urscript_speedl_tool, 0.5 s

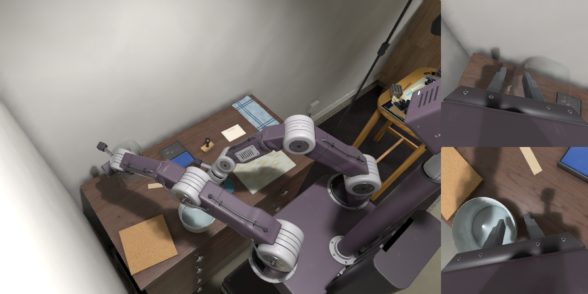R -24 1053 549, -38 92 -7, 7 10 99, 46. L -356 984 650, -39 79 48, 72 -7 69, 40. Camera 1098, 5 79 61, 100 -6 0

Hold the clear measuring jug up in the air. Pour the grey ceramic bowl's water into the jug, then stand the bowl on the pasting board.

speedl(in_tool([0.001, 0.001, 0.000, 0.00, 0.00, 0.01]), a=5) # right
rq_move(167) # right
speedl(in_tool([0.001, -0.001, -0.001, 0.00, 0.00, 0.00]), a=5) # left
rq_move(181) # left
